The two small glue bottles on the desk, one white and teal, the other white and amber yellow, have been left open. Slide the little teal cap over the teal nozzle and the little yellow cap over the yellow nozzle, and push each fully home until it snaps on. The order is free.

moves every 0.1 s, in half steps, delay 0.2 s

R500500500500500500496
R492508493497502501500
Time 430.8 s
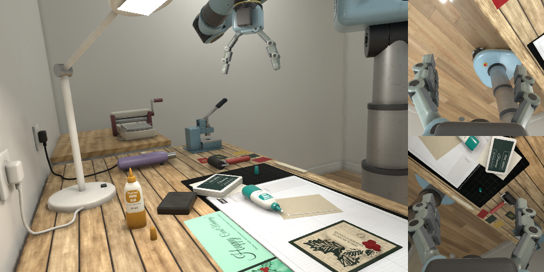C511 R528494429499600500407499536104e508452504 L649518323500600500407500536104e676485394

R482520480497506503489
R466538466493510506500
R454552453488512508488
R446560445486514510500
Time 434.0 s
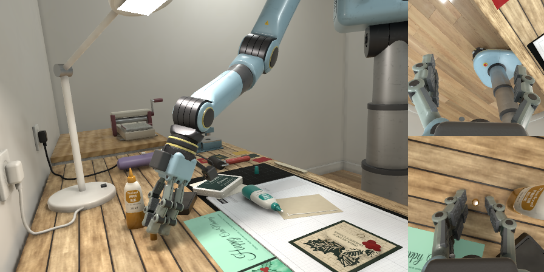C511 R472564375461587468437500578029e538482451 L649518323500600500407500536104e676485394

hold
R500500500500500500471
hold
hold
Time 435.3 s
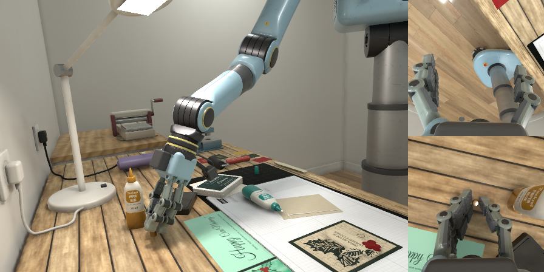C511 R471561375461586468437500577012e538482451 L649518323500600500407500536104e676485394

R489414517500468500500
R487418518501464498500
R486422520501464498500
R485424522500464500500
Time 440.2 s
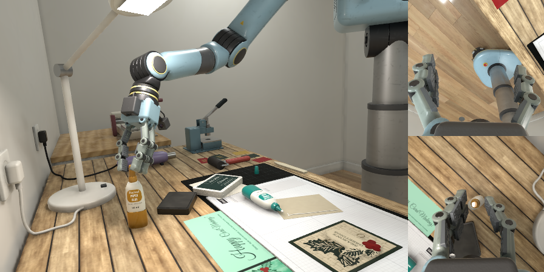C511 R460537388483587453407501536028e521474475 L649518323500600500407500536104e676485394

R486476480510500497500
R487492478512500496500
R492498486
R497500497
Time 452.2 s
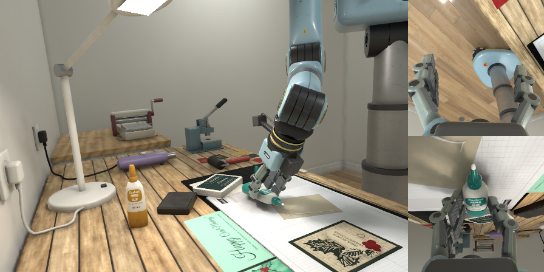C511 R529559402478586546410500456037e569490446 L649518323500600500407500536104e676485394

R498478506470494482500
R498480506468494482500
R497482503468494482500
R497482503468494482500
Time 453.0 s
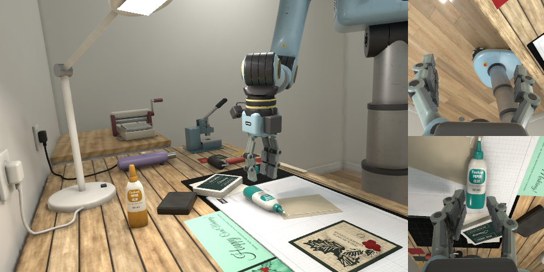C511 R528551403497600505414500449034e559495474 L649518324500600500407500536104e676485394

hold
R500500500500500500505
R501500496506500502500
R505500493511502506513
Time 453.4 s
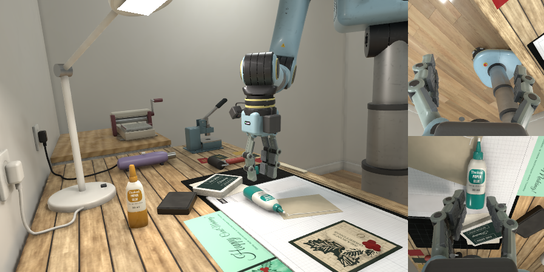C511 R528551403497600504414500449034e559495475 L649518323500600500407500536104e676485394

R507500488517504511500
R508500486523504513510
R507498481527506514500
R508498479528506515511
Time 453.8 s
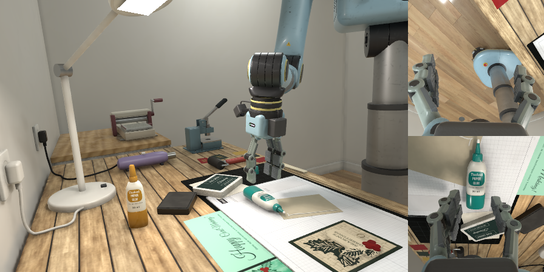C511 R529551401492599514413500451049e562495469 L649518323500600500407500536104e676485394

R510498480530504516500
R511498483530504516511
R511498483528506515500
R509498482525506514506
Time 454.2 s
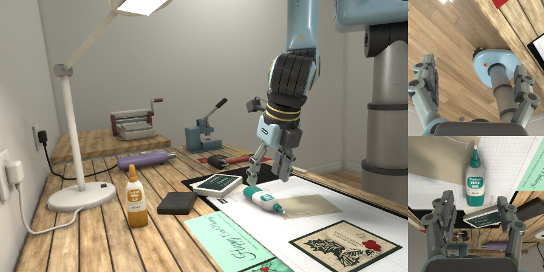C511 R531551397483592535411501454065e569493453 L649518323500600500407500536104e676485394

R508498486519504512500
R504498491514502509500
R504500495509500505500
hold
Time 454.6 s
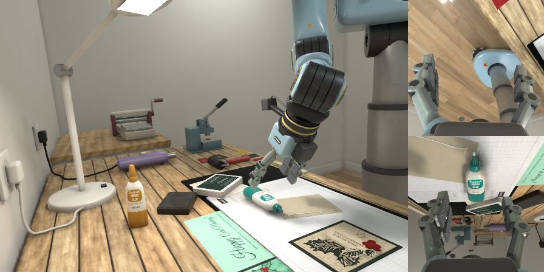C511 R532551394476582551409500457075e571487439 L649518323500600500407500536104e676485394

R500498500
hold
hold
hold
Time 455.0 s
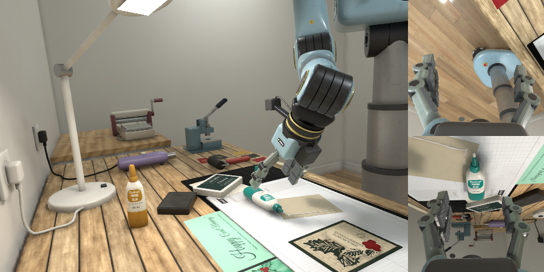C511 R533551393475581554410500457075e571486436 L649518323500600500407500536104e676485394

R496518509498502499500
R493538519
R489544524
R489540524
R491536522
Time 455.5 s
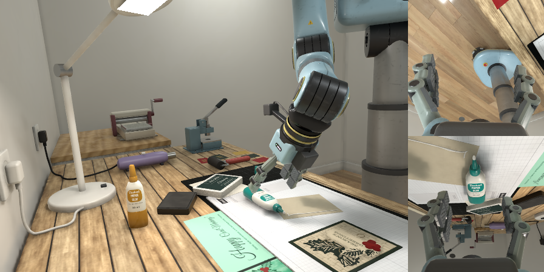C511 R532555395475581553409500458075e570486437 L649518323500600500407500536104e676485394

R492530521
R493516512
hold
hold
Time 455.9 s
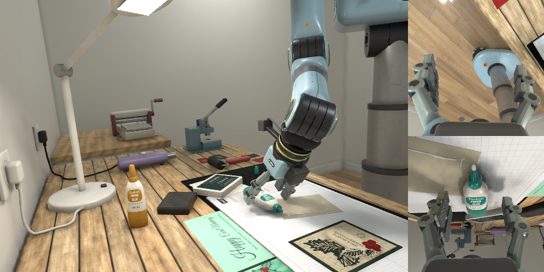C511 R530563400475581553409500458075e568487439 L649518323500600500407500536104e676485394

R502500501500500500460
R502500501
hold
hold
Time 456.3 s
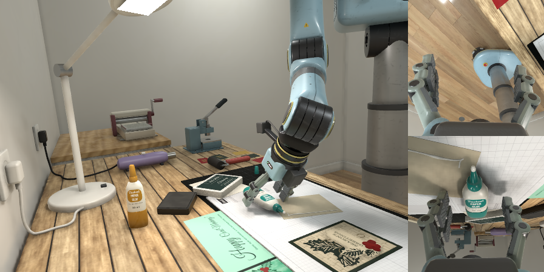C511 R529564400475581553409500458073e568487440 L649518323500600500407500536104e676485394

hold
hold
R497502501500500500497
hold
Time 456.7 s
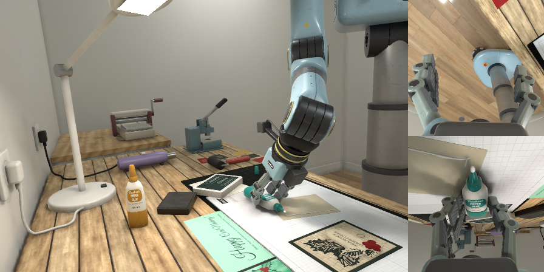C511 R530563400476581553409500458037e568487440 L649518323500600500407500536104e676485394

R497502501500500500497
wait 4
R497488501493498497500
R497474503486498492500
R498468506476496489500
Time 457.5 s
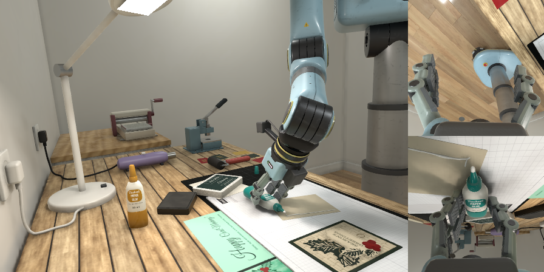C511 R530563400476581553409501458037e568487439 L649518323500600500407500536104e676485394

R500468506472494485500
R499472508470494484500
R498476506468494483500
R496480505468494482500
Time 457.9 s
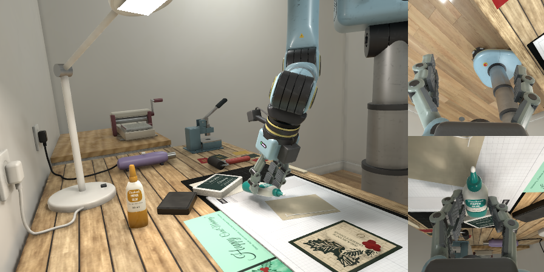C511 R529556401483592536411501455037e569492452 L649518323500600500407500536104e676485394

R496482505470494482500
R498484506470494482500
R498486506469494480500
R498486506469496480500
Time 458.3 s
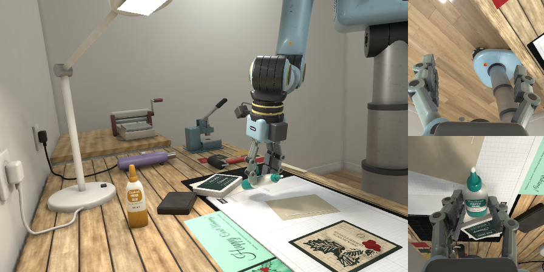C511 R529552402493599513413501450037e563495467 L649518323500600500407500536104e676485394

R498488506469496480500
R498490506469494480500
R498492506469494480500
R496494505469494480500
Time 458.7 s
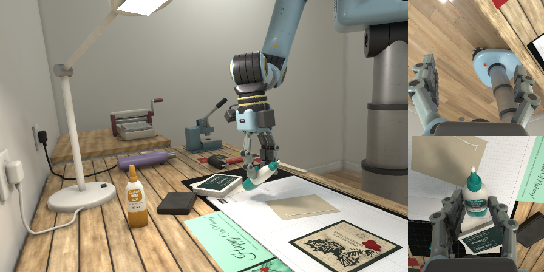C511 R528550403507599490415501447037e553493482 L649518323500600500407500536104e676485394

R495496507470494478500
R495498507470494478500
R496500505470496478500
R496500505470496478500
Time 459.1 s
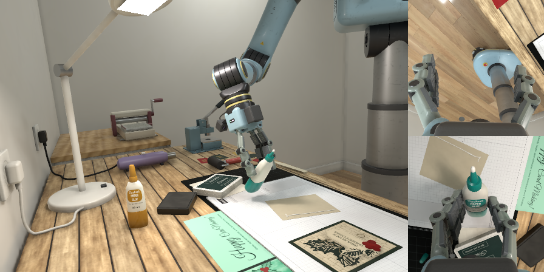C511 R528549404523592469418501442037e543487495 L649518323500600500407500536104e676485394

R494502504470496478500
R493506506470496478500
R494508504472494479500
R494508504474494479500
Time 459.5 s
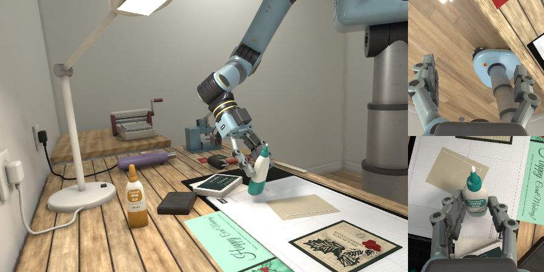C511 R527549405539578451421501439037e537482502 L649518323500600500407500536104e676485394

R495508502476496480500
R497512503480498486500
R499516502486498491500
R502518501
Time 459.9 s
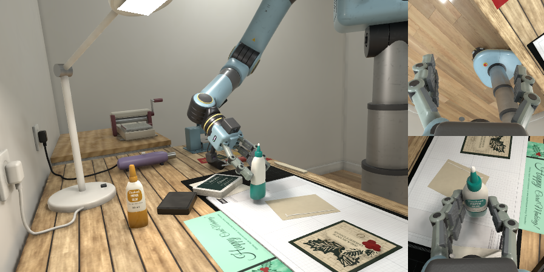C511 R526551406552560439423500436037e536482501 L649518323500600500407500536104e676485394

R502518501
R502512501
hold
R501506503502500501506
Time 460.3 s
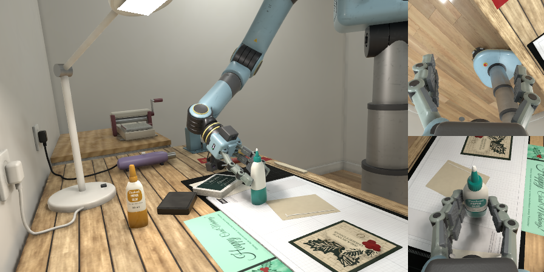C511 R526554406554555436424500435037e537483498 L649518323500600500407500536104e676485394

hold
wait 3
R502506501502500501538
hold
hold
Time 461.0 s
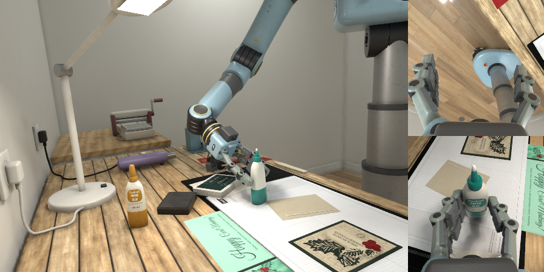C511 R526554406554555436424500435037e537483497 L649518323500600500407500536104e676485394

R500498500
hold
hold
R493492508
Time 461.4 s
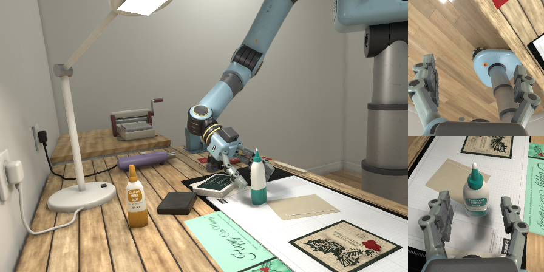C511 R526555406554556437424500435075e537484497 L649518323500600500407500536104e676485394

R481480523
R475474548503498503494
R482474576508494507500
R499484594512490513487
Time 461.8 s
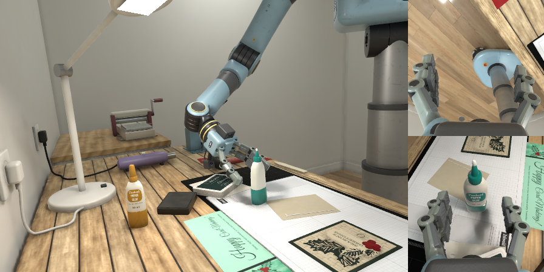C511 R524552409554556437424500435075e536482500 L649518323500600500407500536104e676485394

R517500601516486519500
R532512602520484520487
R536514603520484520500
R534514603519484522488
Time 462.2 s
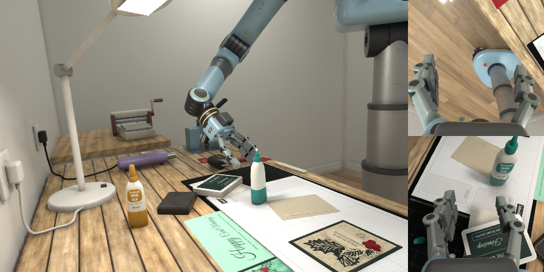C511 R525551429551569448429499429058e530470516 L649518323500600500407500536104e676485394

R533514600519484522500
R529512586517486517493
R521508564513490511500
R511504538508494507500
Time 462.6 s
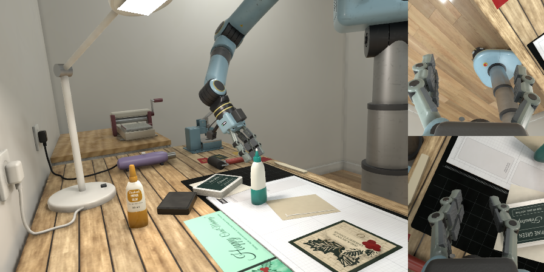C511 R532554451543583464438499421040e527457529 L649518323500600500407500536104e676485394

R504502517
R501500503502498501500
hold
hold
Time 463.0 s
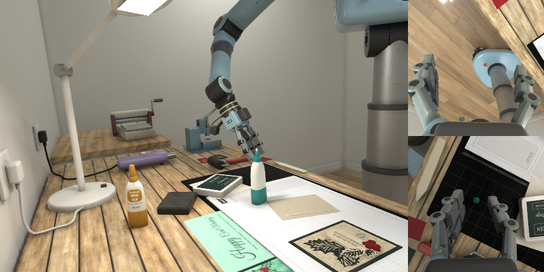C511 R534555458540586470441500419037e526451532 L649518323500600500407500536104e676485394

R503514499
R503528499
R503534499
R503532499
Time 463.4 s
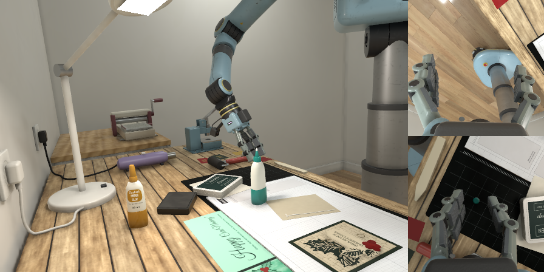C511 R534557458541587471442500419037e527453532 L649518323500600500407500536104e676485394

R503528499
R500522500
R500512500
hold
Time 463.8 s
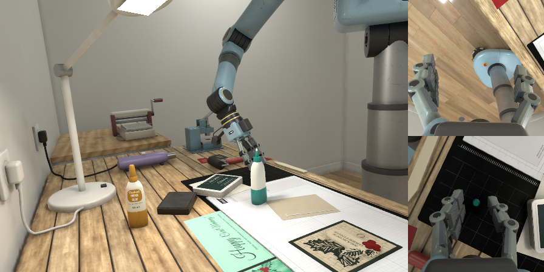C511 R535563457541586471442500419037e534462531 L649518323500600500407500536104e676485394

hold
R500498500500502500463
hold
hold
hold
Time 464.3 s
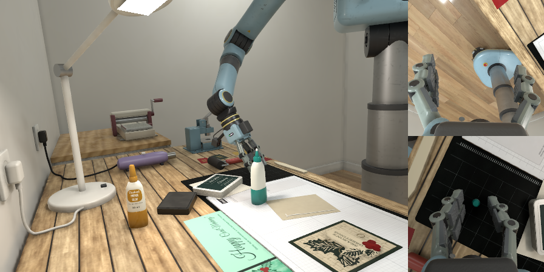C511 R535564457541587471441500419036e535463530 L649518323500600500407500536104e676485394

hold
hold
hold
hold
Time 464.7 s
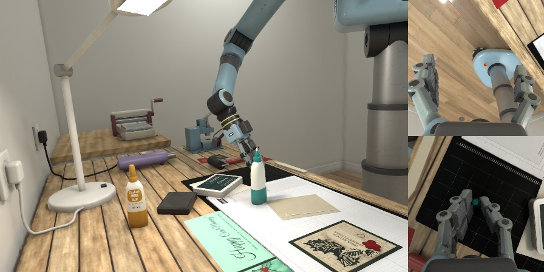C511 R535564457541587470441500419011e535463530 L649518323500600500407500536104e676485394

R499476497
R498450489
R495432464
R491426439
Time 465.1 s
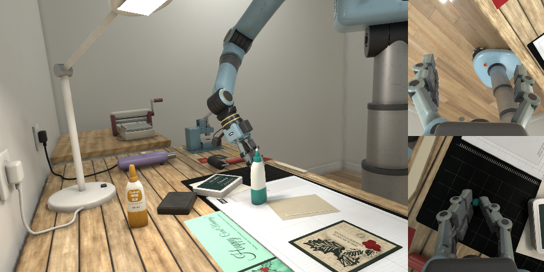C511 R535562457540587470441500419011e534461531 L649518323500600500407500536104e676485394

R487428420
R487432411
R485432409
R485434411
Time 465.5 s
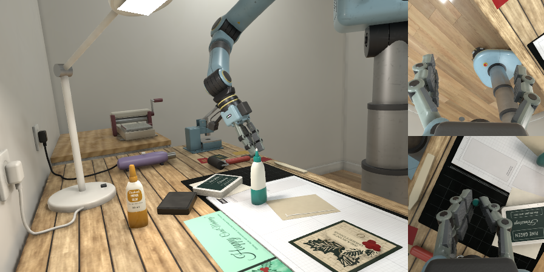C511 R533548446540587471441500419011e523453527 L649518323500600500407500536104e676485394

R485436411500498500500
R487442411
R488456414
R487474420
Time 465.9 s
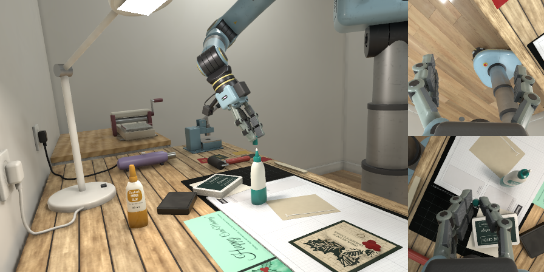C511 R529533426540587471441500419011e519458517 L649518323500600500407500536104e676485394

R490490432
R492500448
R496502471497500501500
hold
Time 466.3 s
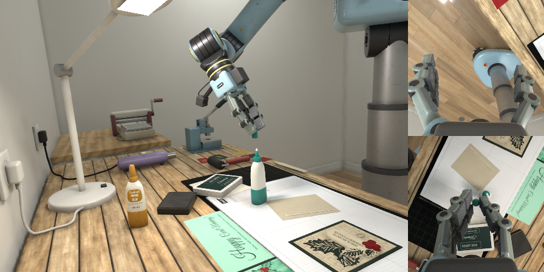C511 R526527409541587471441501419011e524472502 L649518323500600500407500536104e676485394

hold
hold
hold
hold
